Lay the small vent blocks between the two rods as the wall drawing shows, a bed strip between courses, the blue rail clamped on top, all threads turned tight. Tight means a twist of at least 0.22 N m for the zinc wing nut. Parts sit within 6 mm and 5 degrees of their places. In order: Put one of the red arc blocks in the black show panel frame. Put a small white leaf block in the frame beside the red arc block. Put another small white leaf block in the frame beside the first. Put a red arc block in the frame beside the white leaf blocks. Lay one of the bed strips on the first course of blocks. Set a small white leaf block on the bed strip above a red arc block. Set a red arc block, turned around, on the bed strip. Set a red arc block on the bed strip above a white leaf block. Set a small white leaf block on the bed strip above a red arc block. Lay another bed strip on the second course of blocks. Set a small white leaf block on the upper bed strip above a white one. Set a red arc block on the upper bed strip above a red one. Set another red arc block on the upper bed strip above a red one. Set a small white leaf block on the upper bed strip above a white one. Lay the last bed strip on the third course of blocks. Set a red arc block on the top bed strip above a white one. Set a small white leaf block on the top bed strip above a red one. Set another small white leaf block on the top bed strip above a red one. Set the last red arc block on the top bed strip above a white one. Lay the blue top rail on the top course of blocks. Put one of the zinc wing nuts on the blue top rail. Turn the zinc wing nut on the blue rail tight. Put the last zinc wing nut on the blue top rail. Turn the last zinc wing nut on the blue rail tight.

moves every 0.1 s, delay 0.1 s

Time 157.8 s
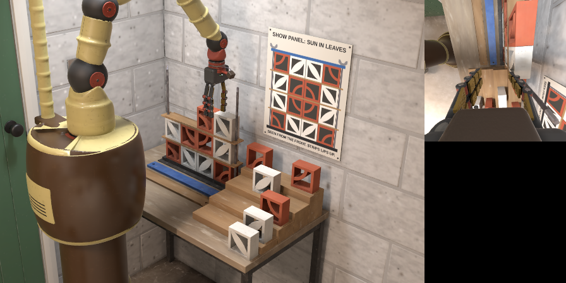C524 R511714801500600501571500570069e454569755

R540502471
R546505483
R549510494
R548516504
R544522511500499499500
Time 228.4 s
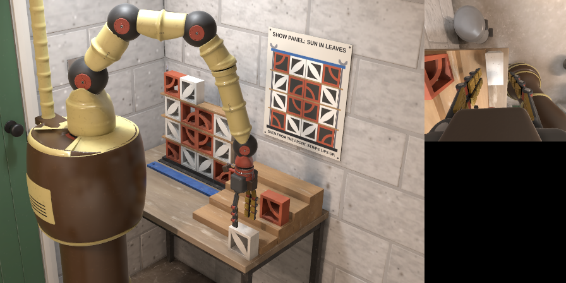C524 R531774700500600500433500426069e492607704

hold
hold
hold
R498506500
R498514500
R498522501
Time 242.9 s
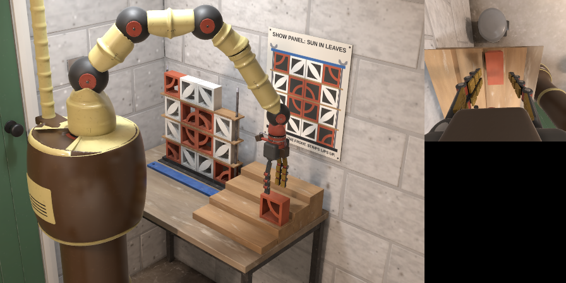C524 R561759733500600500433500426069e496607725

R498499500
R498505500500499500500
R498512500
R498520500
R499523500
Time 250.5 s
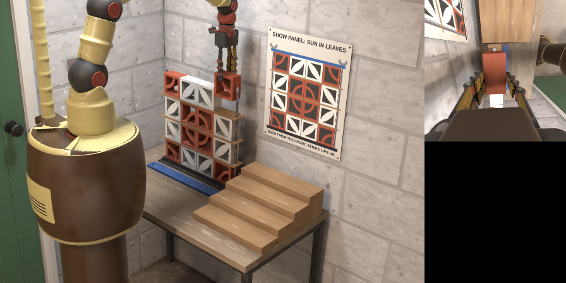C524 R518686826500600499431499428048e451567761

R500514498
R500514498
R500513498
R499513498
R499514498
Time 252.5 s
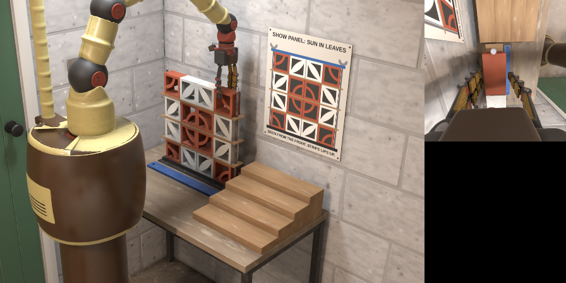C524 R518702826500600499431499428066e455573765

R500487499
R499478498
R497473497
R490474493501500500496
R477479486
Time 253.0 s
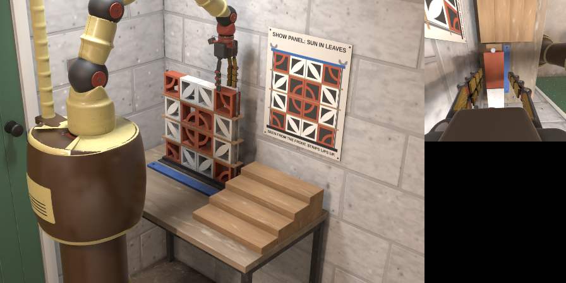C524 R517692825500600500431500428066e452568762

R465487480
R458495477
R459509480
R465522487499500501500
R472535495
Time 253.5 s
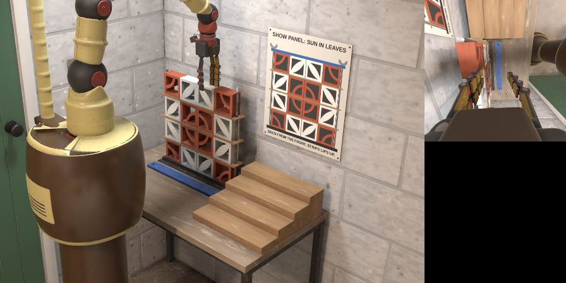C524 R497694816501600500431500428062e440560755

R478545501
R481551504
R483552506
R485552507
R486552508
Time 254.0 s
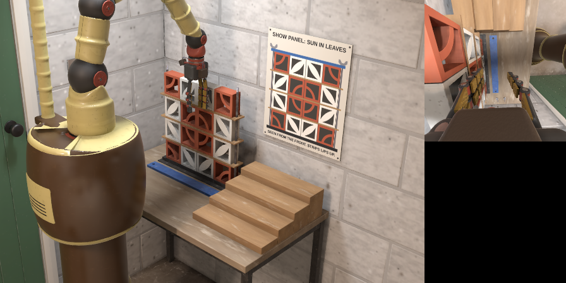C524 R487721819500600498431499428062e444571766

R487552509
R487553509
R488553510
R489553510
R489553510
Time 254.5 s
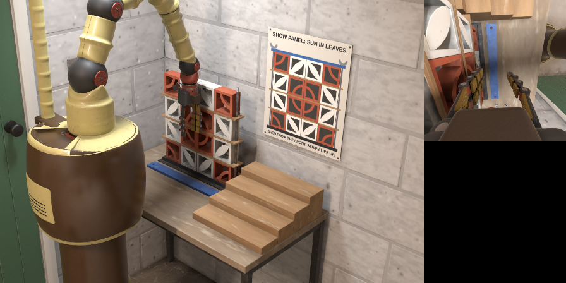C524 R481750825500600498431498428062e449590781

R489553510
R491552510
R493550510
R495546509
R497539507
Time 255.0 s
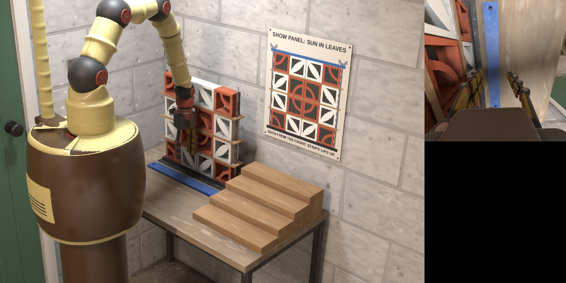C524 R476777830500600498431498428062e452613793

R499530505
R500521502
R501512501
hold
hold
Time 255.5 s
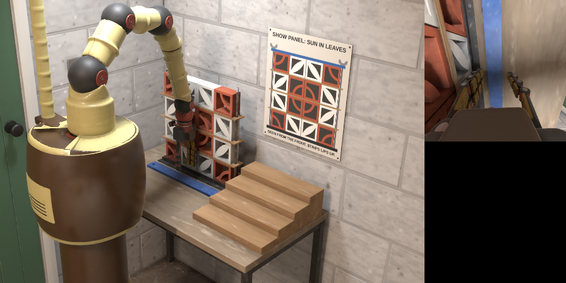C524 R476788832500600499431499428062e453623796

hold
hold
R499504499
R499511499
R499520499
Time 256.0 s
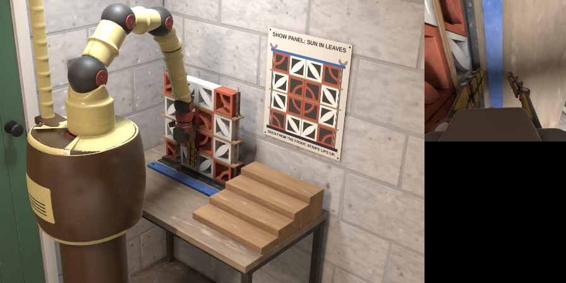C524 R476791832500600499431499428062e454625797

R500524499
R500525499
R500521499
R500515499
R500509499
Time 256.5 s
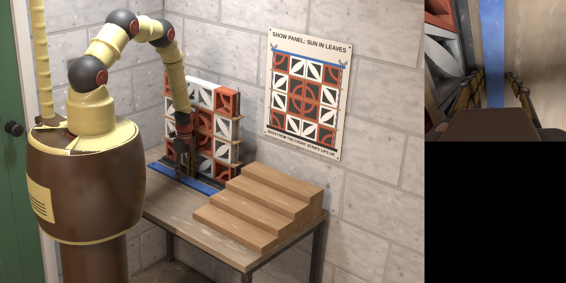C524 R476803832500600499431499428062e455636799

R500503499
hold
hold
R500499498500500500476
hold
hold
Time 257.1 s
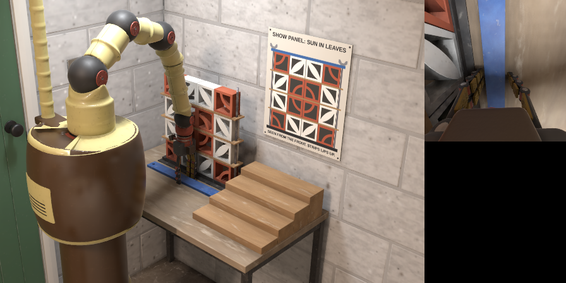C524 R476804832500600499431499428061e455638799

hold
hold
hold
hold
hold
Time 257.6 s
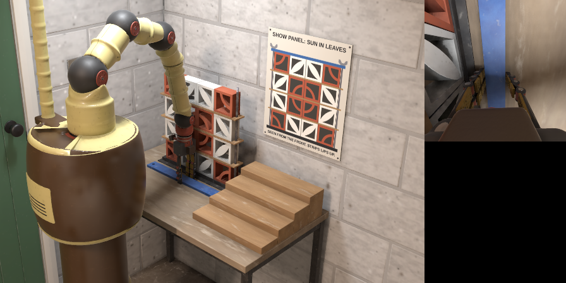C524 R476804832500600499431499428049e455637799

hold
hold
hold
hold
R500491499
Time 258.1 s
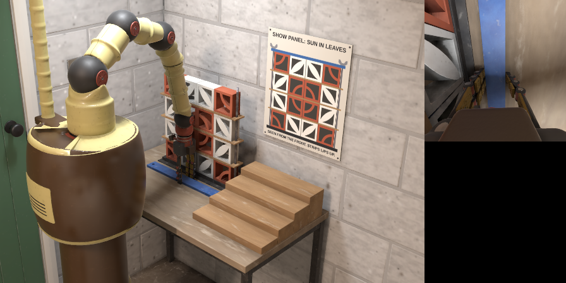C524 R476804832500600499431499428049e455637799

R499483499
R500470501501500500500
R499458501
R499448500
R499443499
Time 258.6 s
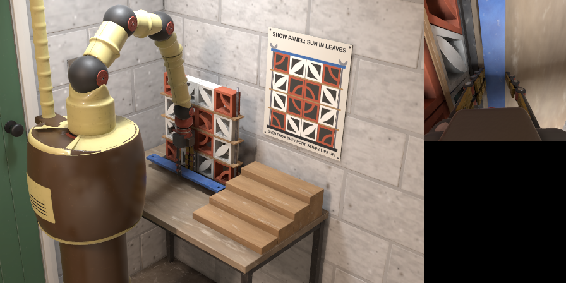C524 R475789832500600500431500428049e453623796

R499441499
R500440499
R501440499
R501440499
R501440499
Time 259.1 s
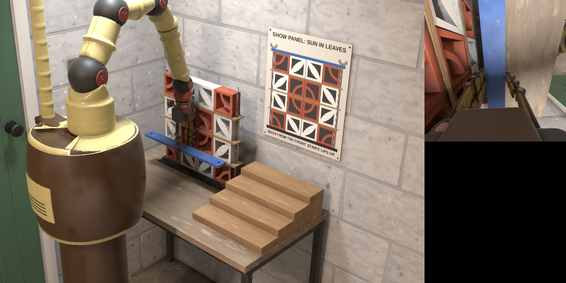C524 R475760832500600500431500428049e448598788

R501439500
R501439499
R501439499
R501439500
R502439500
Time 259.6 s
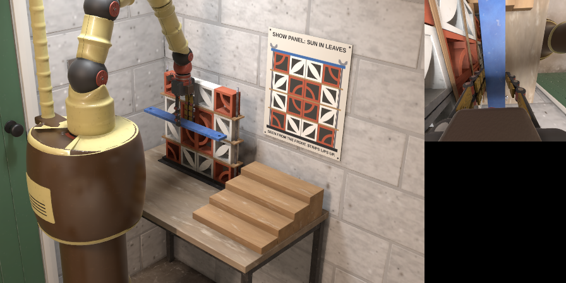C524 R475730832500600500431500428049e441578776

R503440501
R503440501
R505439503
R507439506
R511441511
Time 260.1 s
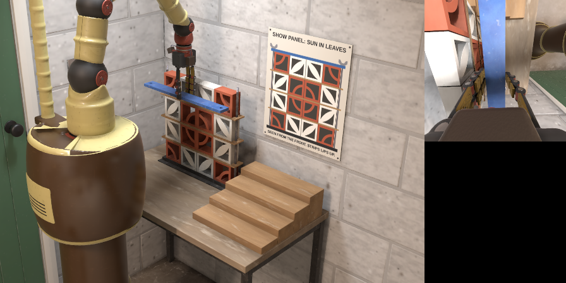C524 R477701833500600499431500428049e434563765

R516446517
R523456523
R527468527
R527484527
R523495523
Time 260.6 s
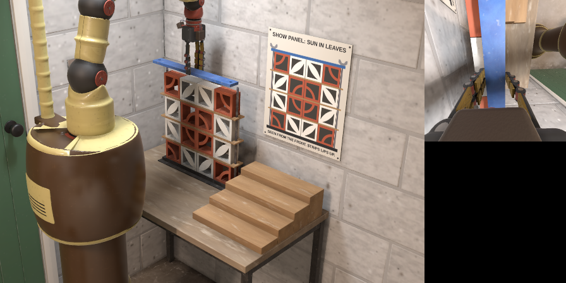C524 R489683846499600499431499428049e438564768

R515504514
R507506505
R501502500
R499497498
hold
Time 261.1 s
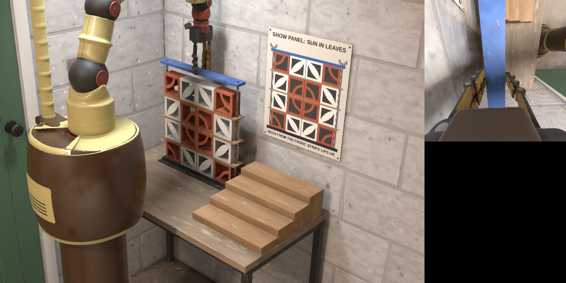C524 R493686850500600499431499428049e441567772

hold
hold
hold
R500499498
R500502498
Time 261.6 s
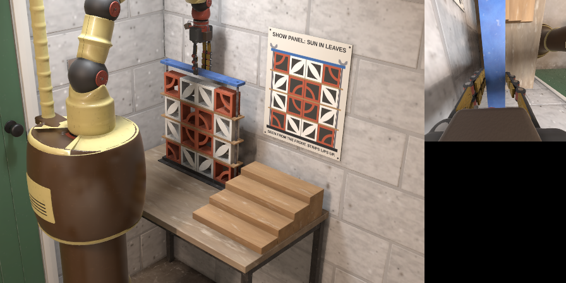C524 R493686850500600499431499428049e441568772

R499505498
R500505499
R500504499
R500504498500500499500
R500504498
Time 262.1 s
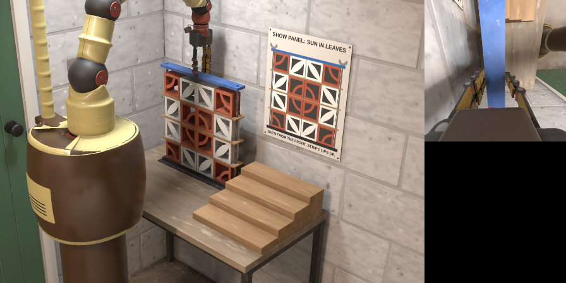C524 R493691850500600499431499428049e442570773

R499504498500500500500
R500503498
R500504498
R500503498
R500502498
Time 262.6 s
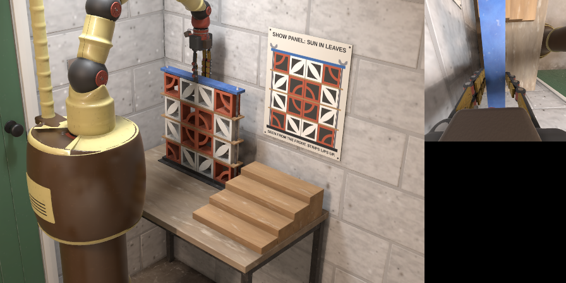C524 R493695850500600499431499428049e443571775

hold
R499499498
hold
hold
R500496499
hold
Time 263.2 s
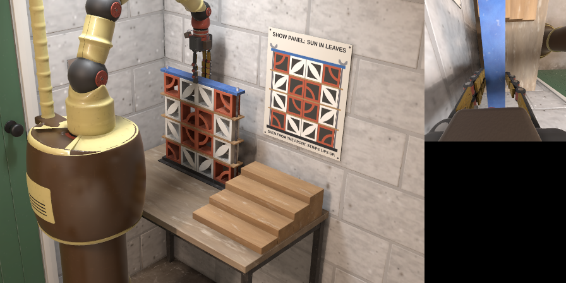C524 R493695850500600499431499428049e443572775

hold
hold
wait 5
R500498498500500500517
hold
hold
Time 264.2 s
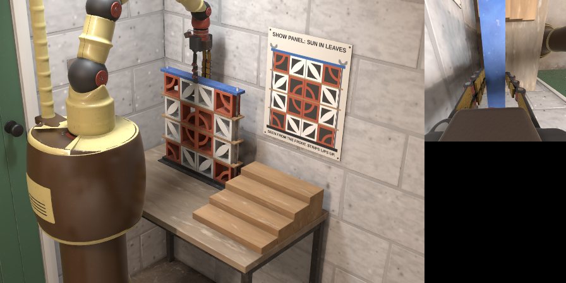C524 R493695851500600499431499428049e443572775

hold
hold
hold
hold
hold
hold
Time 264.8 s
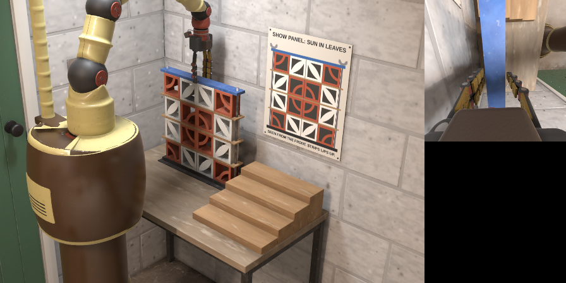C524 R493695850500600499431499428066e443572775

hold
R499495498
R499488498
R497480497500498500500
R491473496501494500500
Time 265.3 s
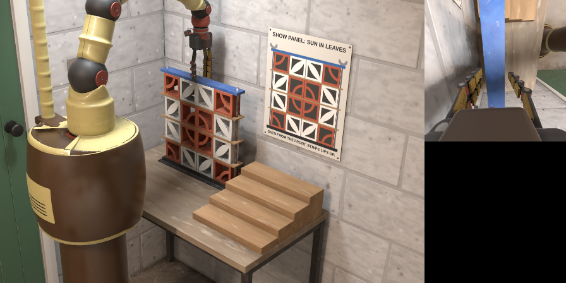C524 R493691850500600499431499427066e442570774

R482474494501487500470
R472482492500480500500
R464494492499474500500
R460503493499470500500
R461511494499468501500
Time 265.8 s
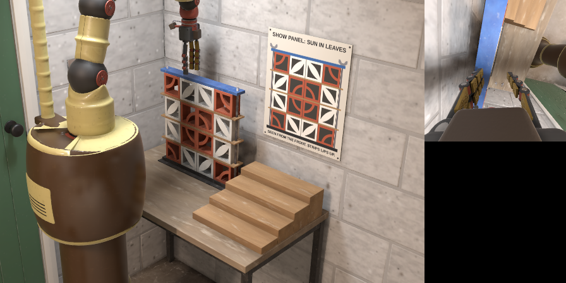C524 R477685848501600499464500407053e432563768

R463519496500468501500
R465525499500468501500
R467530501500468501500
R470534504500468501500
R471537506500468500500
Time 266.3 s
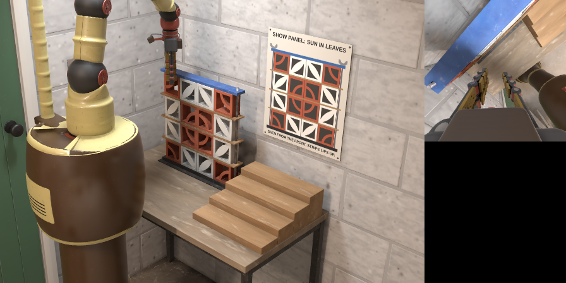C524 R459700849501600499523499403036e427565772

R472539507500468500500
R473538508501468501500
R473539508501469501500
R474540509501469500500
R474541508501468500500
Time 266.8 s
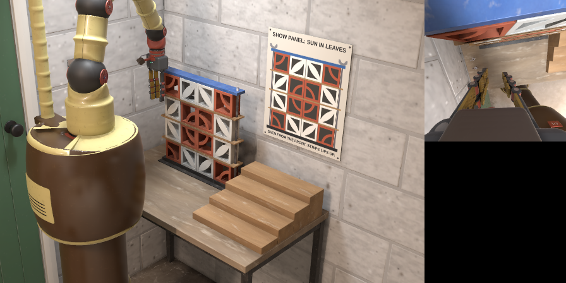C524 R445722854501600499573499431036e423576784

R474540509501468500500
R474540510501468500500
R474541510500468501500
R475541510500468501500
R475540510501468500500
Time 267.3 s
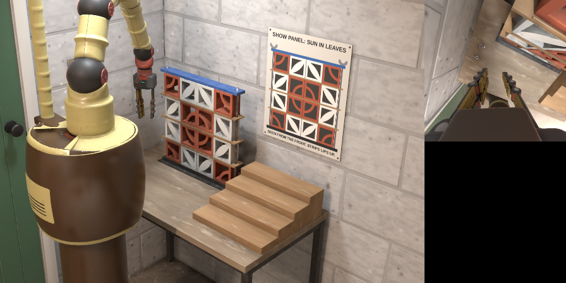C524 R431744860501600498599499484036e419591797

R474541509501468500500
R473541509501468501500
R474543509501468501500
R475545509501469500500
R476547508501471500500
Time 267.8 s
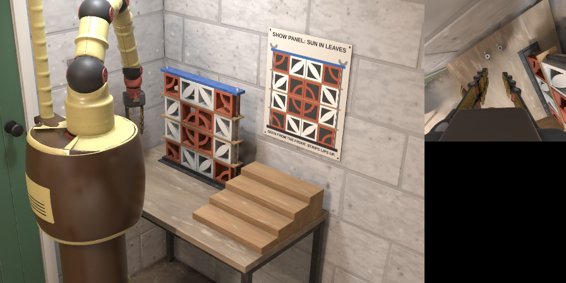C524 R418768865501600498591500542036e411610808

R479547507501474501500
R484543506501480501500
R489536503502486500500
R494528502502492500500
R497520500
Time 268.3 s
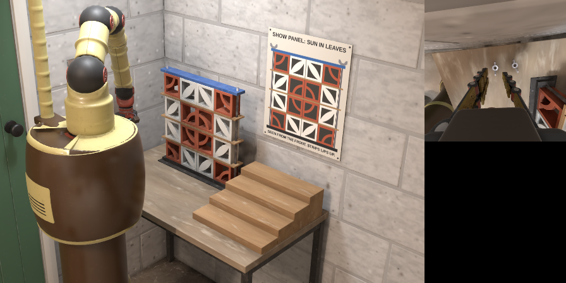C524 R410790868501600499572500569036e407630815

R500511500501499501500
R500503499
hold
R500498498
hold
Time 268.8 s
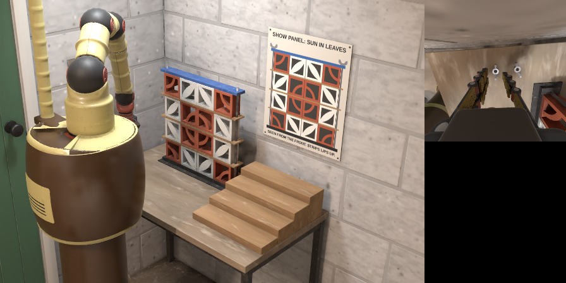C524 R410793869500600500571500570036e407633815

R500502499
R500508500500501500500
R500515499
R500519500501501499500
R500520498
R500515498
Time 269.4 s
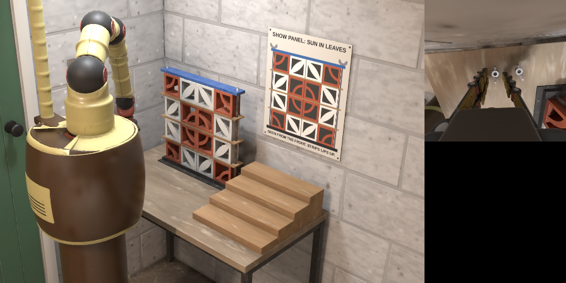C524 R410801869501600500572500569036e407641817

R501507499
hold
R500498499
hold
R500498499500500500472
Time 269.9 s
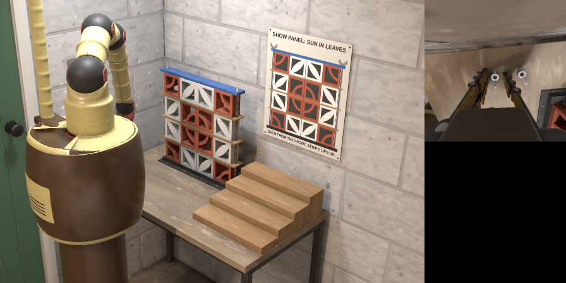C524 R410804869501600500573499569036e407643817

R500498499
hold
hold
hold
hold
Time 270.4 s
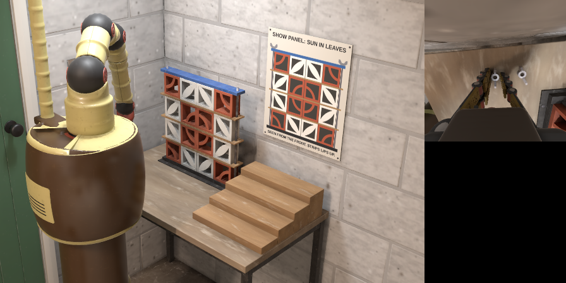C524 R410804869501600500573499569019e407643817

hold
hold
hold
hold
R500494499
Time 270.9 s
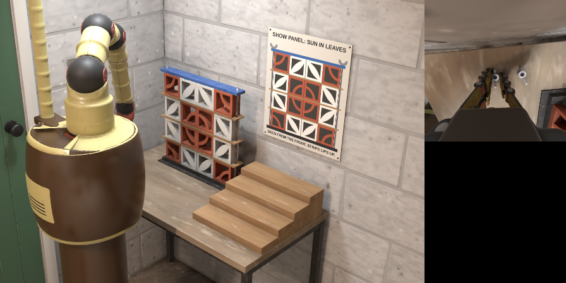C524 R410805869501600500573499569018e407643817

R500488499
R500478499
R501468498500498500500
R503457500500495500500
R506449501499492500500
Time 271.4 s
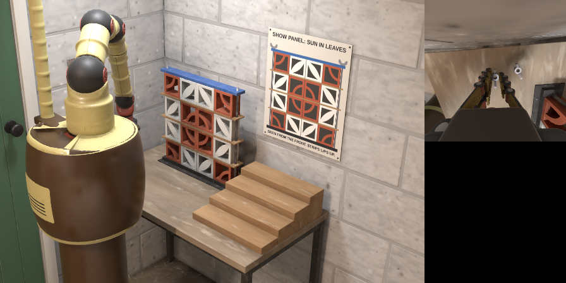C524 R411792869501600501570499571018e407631815

R508445502499490501500
R510443503499488501500
R511443504499486500500
R512442504499485499500
R512443504499484500500
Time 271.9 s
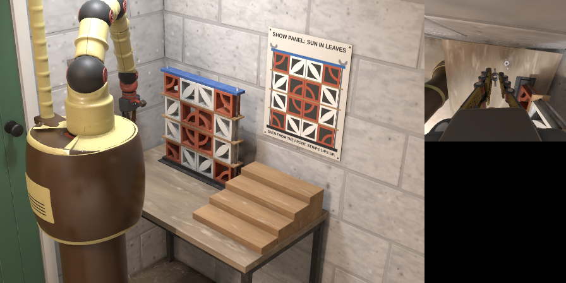C524 R416764871500600501552499585018e410609808

R513443504499484500500
R513443504499483500500
R513443505499483500500
R514443505499483500500
R515443505499483500500
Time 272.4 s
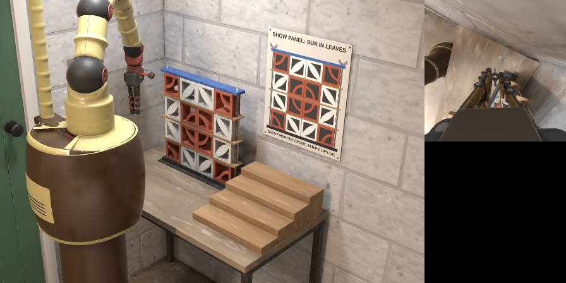C524 R423735874500600500525500597018e413590800

R515443506500483500500
R516445506500482500500
R517445507499482500500
R517445507499482500500
R519445507500482500500
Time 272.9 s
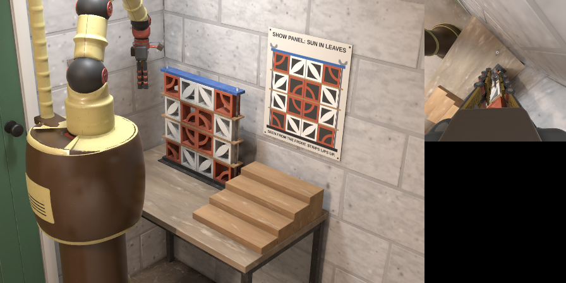C524 R431707878500600500492500600018e416578791

R522446508500481500500
R525450508500480500500
R530455509500480500500
R533464510500482500500
R534477510500484499500
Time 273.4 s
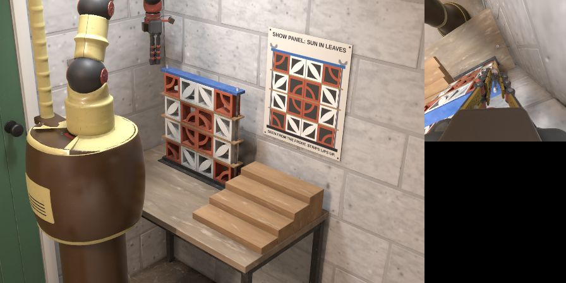C524 R446682883499600500459500591018e422573788

R528492508500486499500
R521504505500490499500
R512512502500494500500
R505514499
R501510498
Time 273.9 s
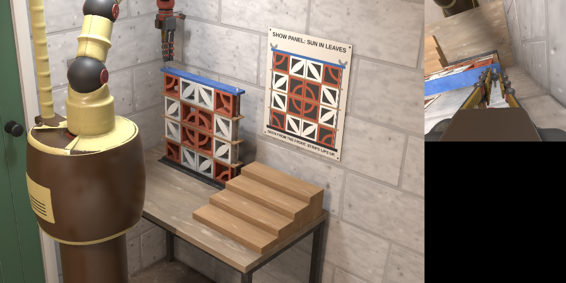C524 R456685886499600499444500583018e426577792

R499504498
hold
hold
hold
R500500498
R500502498
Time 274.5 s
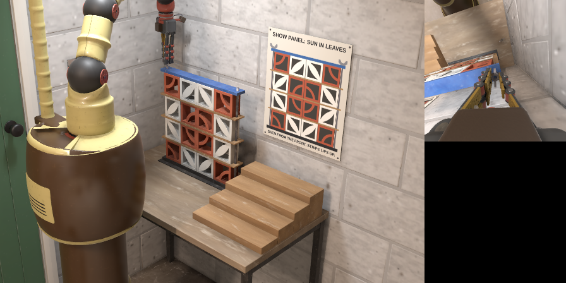C524 R455687886500600499445500583018e427578792

R500503498
R500503498501500499500
R500502498
R500501498
R500500498
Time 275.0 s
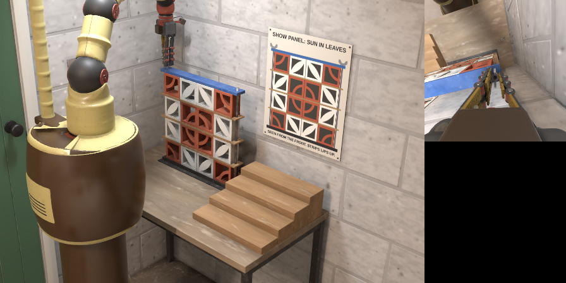C524 R455689886500600500445500583018e426578792

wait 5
R500497498
hold
hold
hold
hold
R499499498500502501500
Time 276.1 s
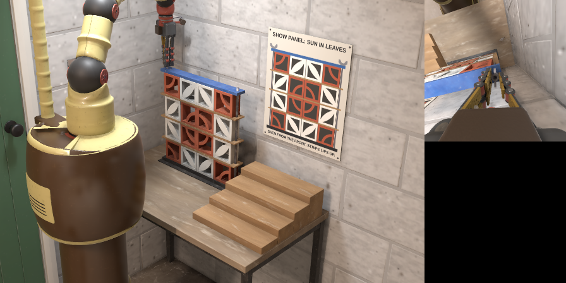C524 R456689886500600500445500583018e426579792

R499499498500505501500
R500500499500506500500
R500500499500505500500
R499500498500505500500
R500500498501506500500
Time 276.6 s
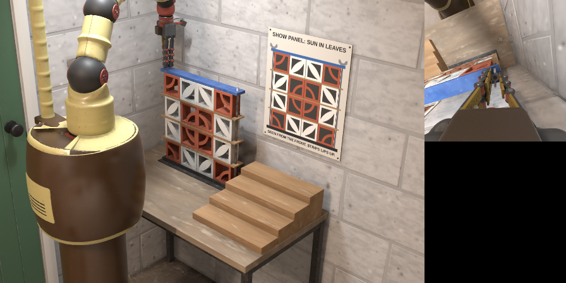C524 R455691886499600500452500588018e427579793

R500500499501506500500
R500499499500507500500
R499499499500511500500
R499500499500517500500
R499500499500528500500
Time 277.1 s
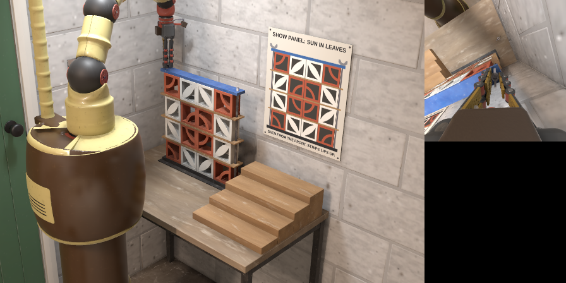C524 R455691886500600500470500595018e427580793

R499500499500538500500
R499500499500544500500
R499500499500545500500
R499500498500545500500
R499500498500544500500
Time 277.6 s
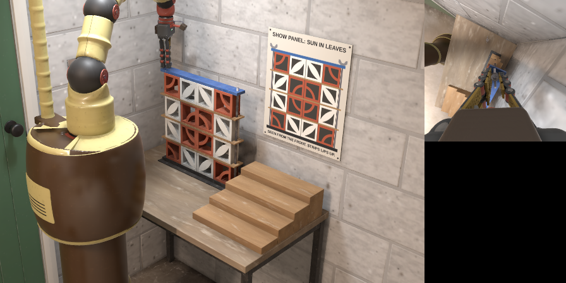C524 R456691886500600500544500590018e427580793

R499500498500544501500
R499500498500545501500
R499500498500545500500
R499500498500545500500
R499499498500535501500
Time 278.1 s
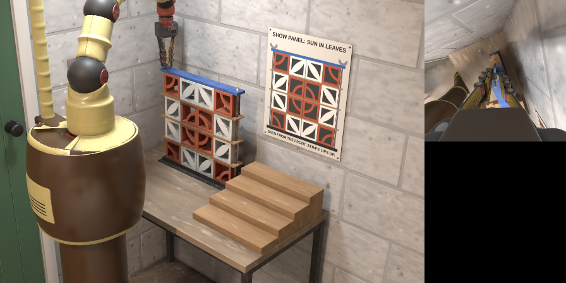C524 R456691886500600500595500531018e427580793

R498499498501518501500
hold
hold
R500498498500500500500
hold
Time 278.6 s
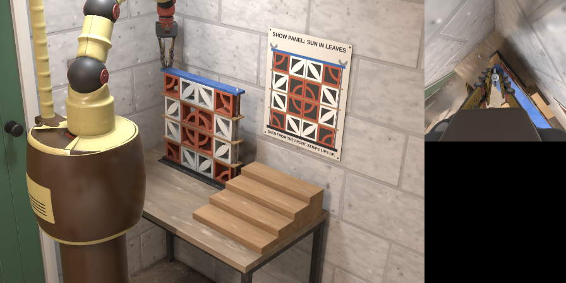C524 R456691886500600500599500516018e427579793

hold
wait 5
R500498498500500500538
hold
hold
hold
